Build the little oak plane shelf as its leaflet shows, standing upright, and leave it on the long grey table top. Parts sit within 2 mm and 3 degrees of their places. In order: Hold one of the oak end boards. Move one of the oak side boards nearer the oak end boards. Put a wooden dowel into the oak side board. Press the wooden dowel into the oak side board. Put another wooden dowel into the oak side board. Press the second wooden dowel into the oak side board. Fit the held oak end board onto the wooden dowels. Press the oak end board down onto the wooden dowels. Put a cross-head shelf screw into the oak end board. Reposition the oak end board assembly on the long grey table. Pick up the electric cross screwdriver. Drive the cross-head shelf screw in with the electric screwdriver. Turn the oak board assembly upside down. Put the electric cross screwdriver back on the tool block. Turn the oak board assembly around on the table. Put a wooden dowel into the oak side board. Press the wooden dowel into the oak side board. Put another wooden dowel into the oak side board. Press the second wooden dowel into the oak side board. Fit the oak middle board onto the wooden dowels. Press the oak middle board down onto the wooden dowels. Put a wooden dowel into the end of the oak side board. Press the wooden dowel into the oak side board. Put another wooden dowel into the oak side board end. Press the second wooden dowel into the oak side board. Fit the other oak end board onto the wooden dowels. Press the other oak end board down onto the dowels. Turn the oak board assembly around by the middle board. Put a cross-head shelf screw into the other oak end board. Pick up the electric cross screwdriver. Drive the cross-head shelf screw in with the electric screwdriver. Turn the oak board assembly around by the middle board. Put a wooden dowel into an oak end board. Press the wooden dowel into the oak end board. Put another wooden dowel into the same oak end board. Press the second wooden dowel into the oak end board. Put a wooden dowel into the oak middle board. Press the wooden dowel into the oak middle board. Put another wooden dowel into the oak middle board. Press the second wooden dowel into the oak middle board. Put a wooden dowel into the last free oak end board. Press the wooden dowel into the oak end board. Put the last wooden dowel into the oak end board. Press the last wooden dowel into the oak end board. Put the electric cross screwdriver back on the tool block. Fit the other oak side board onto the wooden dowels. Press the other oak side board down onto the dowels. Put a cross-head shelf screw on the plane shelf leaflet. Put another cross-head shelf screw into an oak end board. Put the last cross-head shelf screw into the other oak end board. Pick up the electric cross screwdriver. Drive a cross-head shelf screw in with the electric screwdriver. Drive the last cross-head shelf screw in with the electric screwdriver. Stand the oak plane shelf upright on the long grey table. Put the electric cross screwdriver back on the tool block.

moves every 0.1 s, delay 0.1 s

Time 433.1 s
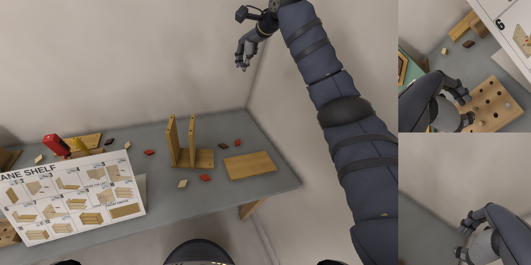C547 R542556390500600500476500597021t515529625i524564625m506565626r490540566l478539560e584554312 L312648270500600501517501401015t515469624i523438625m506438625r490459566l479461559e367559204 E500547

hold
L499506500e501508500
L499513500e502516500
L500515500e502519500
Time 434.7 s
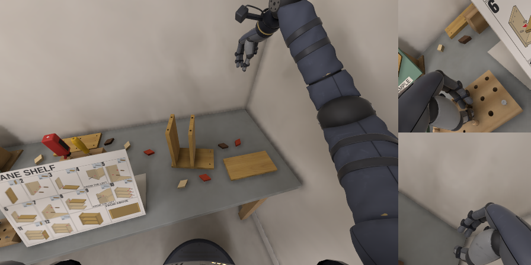C547 R542556390500600500476500597021t515529625i524564625m506565626r490540566l478539560e584553312 L312654270500600500517500402004t516463624i523444625m506444626r490459566l479461559e367567205 E500547

Lt499496500i500505500m500504500
Lt500498499i500501499m500501499
Li500500499r500500499l500500499
Lr500500498
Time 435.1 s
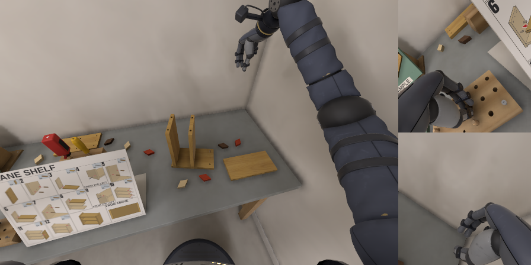C547 R542556390500600500476500597021t515529625i524564625m506565626r490540566l478539560e584553312 L312654270500600500517500402000t515462625i524446625m506447625r490459566l479461559e367567205 E500547

Ll500500498
hold
Lr500500499
L500499500
L500496500
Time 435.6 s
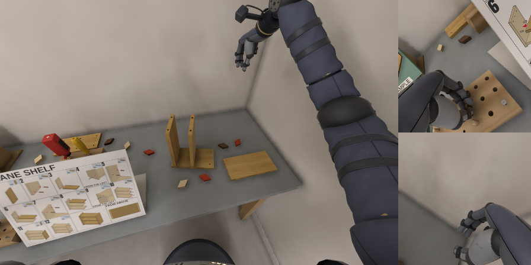C547 R542556390500600500476500597021t515529625i524564625m506565626r490540566l478539560e584553312 L312654270500600500517500402000t515461624i524445625m506447625r490460564l478461558e367567205 E500547

L500492500
L501490499t499499500
L501489499
L501486502500501500500
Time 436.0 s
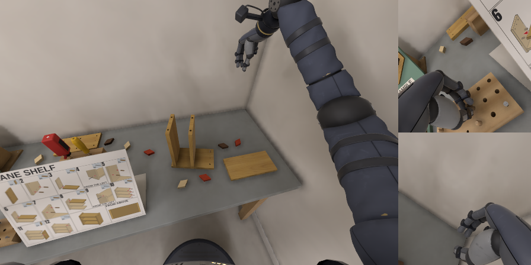C547 R542556390500600500476500597021t515529625i524564625m506565626r490540566l478539560e584553312 L312650270500600500517500401000t515461624i524445625m506447625r490460563l478461557e368565204 E500547

L501481507500503500500
L502473518500508500500t500499500
L505467529500513499500i499501500
L506464536500516499500
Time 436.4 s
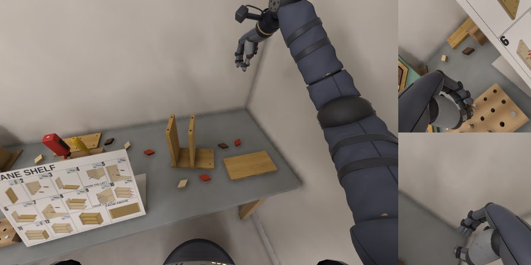C547 R542556390500600500476500597021t515529625i524564625m506565626r490540566l478539560e584553312 L313640276500600500508500400001t515462624i524445625m506447625r490460563l478461557e367561204 E500547

L505462537500516500500t501498499m500501500
L505461537500516500500
L506461537500517500500i500502500
L506461537500517500500
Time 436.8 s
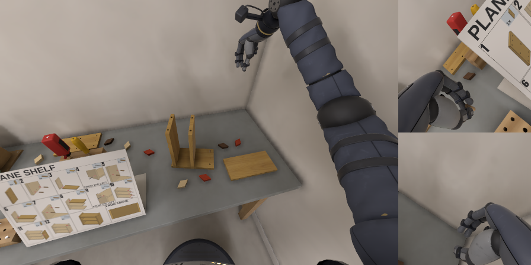C547 R542556390500600500476500597021t515529625i524564625m506565626r490540566l478539560e584553312 L315624292500600500484500401000t515461624i523445625m506447625r490460563l478461557e363557214 E500547

L506462537500516500500i500502499
L506462538500516500500t500498500
L508462538500516500500
L516464536500515500500
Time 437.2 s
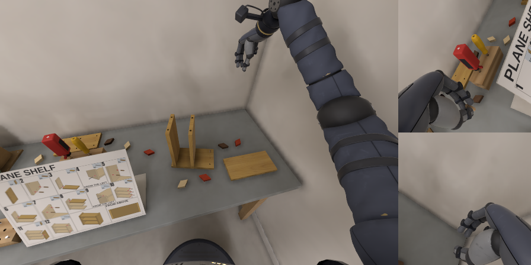C547 R542556390500600500476500597021t515529625i524564625m506565626r490540566l478539560e584553312 L318607309500600501459501409000t515462624i524445625m506447625r490460563l478461557e361554231 E500547

L524468534500513500500
L534475530499509500500
L542483525499505500500
L548490519500501500500
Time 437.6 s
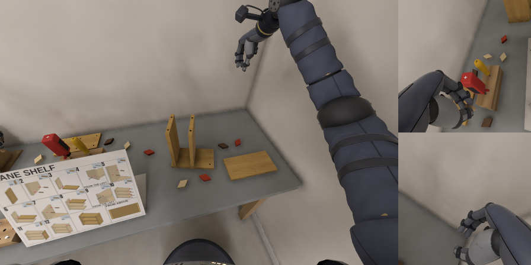C547 R542556390500600500476500597021t515529625i524564625m506565626r490540566l478539560e584553311 L330594323500600500444500417000t515461625i524445625m506447625r490460563l478461557e361551244 E500547

L550494516
L551496515501499500500
L552496515501498500500
L552496515500498499500
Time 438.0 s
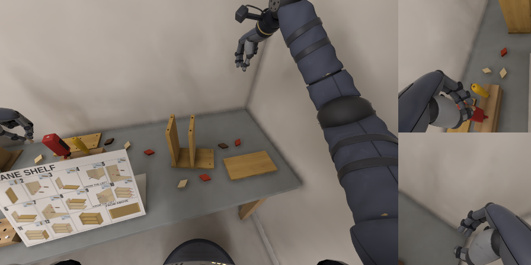C547 R542556390500600500476500597021t515529625i524564625m506565626r490540566l478539560e584553312 L352591331499600500445500417000t515461625i524445625m506447625r490460563l478461557e361552239 E500547

L552496515
L552496515500499499500
L552496515
L552496515500499500500
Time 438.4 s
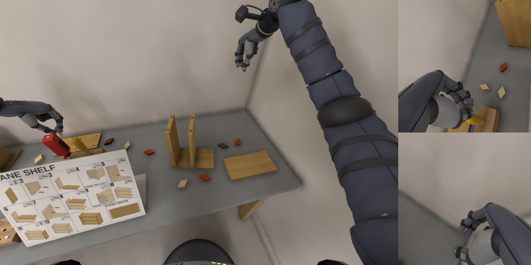C547 R542556390500600500476500597021t515529625i524564625m506565626r490540566l478539560e584553312 L375590337500600500447500415000t515461625i524445625m506447625r490460563l478461557e361551240 E500547

L552496515500498500500
L551496515
L551496515501499500500
L552496515501499500500e507489525
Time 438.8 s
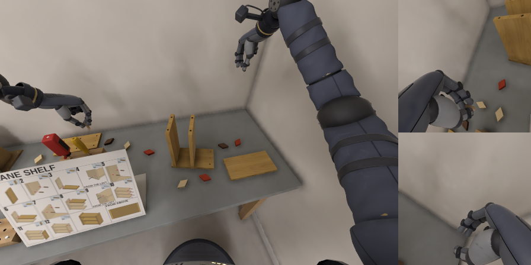C547 R542556390500600500476500597021t515529625i524564625m506565626r490540566l478539560e584553312 L398588344500600500448500414000t515461625i524445625m506447625r490460563l478461557e362550248 E500547

L552496514500498499500e508486528
L551495515e511489533
L552497515500499500500e513489534
L552497515
